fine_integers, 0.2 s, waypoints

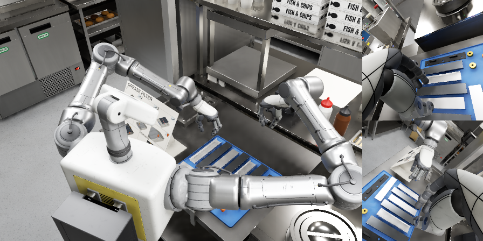R 524 -332 1293, 0 0 -100, 34 94 0, 14, tips 16 36 134, 25 65 135, 7 66 135, -11 44 71. L 570 -69 1129, 0 0 -100, -11 99 0, 34, tips 14 -25 134, 25 -76 135, 7 -76 135, -11 -43 71. Base. Camera -440 -459 2113, 68 35 -65, 42 -91 -5
52397,-33160,129321,-5463,-30912,-32,1375,1605,3551,13442,2523,6516,13548,674,6575,13519,-1067,4370,7137,56988,-6935,112919,1651,-31340,-63,3439,1442,-2528,13402,2548,-7566,13548,727,-7607,13529,-1067,-4331,7136,0,0,0

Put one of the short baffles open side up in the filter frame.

52354,-33159,129330,-5462,-30908,-43,1381,1597,3508,13456,2524,6538,13554,684,6615,13512,-1067,4388,7151,57634,-7873,107832,142,-31387,55,3435,1423,-2510,13402,2553,-7582,13552,731,-7623,13535,-1067,-4328,7073,-11,-11,-3
